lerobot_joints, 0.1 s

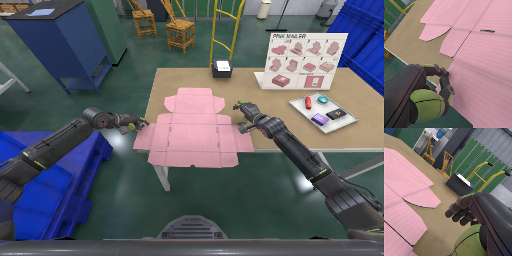R joints 26 39 -35 89 25 -27 24, 610 -232 834, 45 14 -88, 85 22 47, 67, tips 15 6 125, 21 88 125, 4 88 125, -12 89 122, -28 90 109. L joints 39 52 -51 91 62 -48 -1, 529 265 810, 1 -1 -100, -87 50 -1, 0, tips 33 -78 95, 28 -111 121, 6 -40 64, -10 -38 58, -22 -38 54. Torso joints 432. Base. Head 0 52. Camera 97 1 1394, 61 0 -79, 0 -100 0
{"right_j1.pos": 25.6, "right_j2.pos": 39.0, "right_j3.pos": -35.1, "right_j4.pos": 88.5, "right_j5.pos": 24.9, "right_j6.pos": -27.1, "right_j7.pos": 23.7, "right_grip.pos": 70, "right_thumb_x.pos": 15.3, "right_thumb_y.pos": 6.1, "right_thumb_z.pos": 124.7, "right_index_x.pos": 21.0, "right_index_y.pos": 88.2, "right_index_z.pos": 125.3, "right_middle_x.pos": 4.2, "right_middle_y.pos": 88.4, "right_middle_z.pos": 124.8, "right_ring_x.pos": -12.2, "right_ring_y.pos": 89.1, "right_ring_z.pos": 121.5, "right_little_x.pos": -28.0, "right_little_y.pos": 90.3, "right_little_z.pos": 108.8, "left_j1.pos": 38.7, "left_j2.pos": 51.8, "left_j3.pos": -50.8, "left_j4.pos": 90.5, "left_j5.pos": 62.1, "left_j6.pos": -47.8, "left_j7.pos": -1.2, "left_grip.pos": 0, "left_thumb_x.pos": 33.0, "left_thumb_y.pos": -78.0, "left_thumb_z.pos": 94.5, "left_index_x.pos": 28.5, "left_index_y.pos": -111.0, "left_index_z.pos": 121.4, "left_middle_x.pos": 5.8, "left_middle_y.pos": -40.0, "left_middle_z.pos": 64.0, "left_ring_x.pos": -9.6, "left_ring_y.pos": -37.6, "left_ring_z.pos": 58.5, "left_little_x.pos": -21.7, "left_little_y.pos": -37.9, "left_little_z.pos": 54.2, "t1.pos": 431.8, "forward.pos": 0.0, "left.pos": 0.0, "turn_left.pos": 0.0, "pan.pos": -0.1, "tilt.pos": 52.0}

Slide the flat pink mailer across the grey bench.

{"right_j1.pos": 25.2, "right_j2.pos": 38.8, "right_j3.pos": -35.0, "right_j4.pos": 88.2, "right_j5.pos": 24.6, "right_j6.pos": -26.9, "right_j7.pos": 23.8, "right_grip.pos": 81, "right_thumb_x.pos": 16.2, "right_thumb_y.pos": -3.9, "right_thumb_z.pos": 124.0, "right_index_x.pos": 21.0, "right_index_y.pos": 87.6, "right_index_z.pos": 125.4, "right_middle_x.pos": 4.2, "right_middle_y.pos": 88.7, "right_middle_z.pos": 125.0, "right_ring_x.pos": -12.3, "right_ring_y.pos": 89.0, "right_ring_z.pos": 121.5, "right_little_x.pos": -28.0, "right_little_y.pos": 90.3, "right_little_z.pos": 108.8, "left_j1.pos": 38.8, "left_j2.pos": 51.8, "left_j3.pos": -50.9, "left_j4.pos": 90.6, "left_j5.pos": 62.2, "left_j6.pos": -48.3, "left_j7.pos": -1.2, "left_grip.pos": 0, "left_thumb_x.pos": 33.0, "left_thumb_y.pos": -78.1, "left_thumb_z.pos": 95.2, "left_index_x.pos": 28.6, "left_index_y.pos": -107.4, "left_index_z.pos": 122.6, "left_middle_x.pos": 5.4, "left_middle_y.pos": -39.8, "left_middle_z.pos": 64.8, "left_ring_x.pos": -9.6, "left_ring_y.pos": -37.7, "left_ring_z.pos": 58.4, "left_little_x.pos": -21.4, "left_little_y.pos": -37.9, "left_little_z.pos": 54.1, "t1.pos": 431.6, "forward.pos": 0.0, "left.pos": 0.0, "turn_left.pos": 0.0, "pan.pos": 0.1, "tilt.pos": 52.0}
